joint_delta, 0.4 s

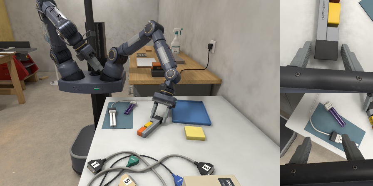R joints -43 38 -8 84 22 58 75, 417 150 234, -11 53 -84, 77 58 27, 58. L joints 44 42 9 78 19 40 89, 552 458 22, 47 -32 -82, -57 -82 0, 56. Torso joints 474. Camera 1281 384 479, -91 -2 -40, -2 100 1

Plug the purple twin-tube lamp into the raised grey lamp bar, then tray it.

R434660506335421580498500 L618533614514595490357500
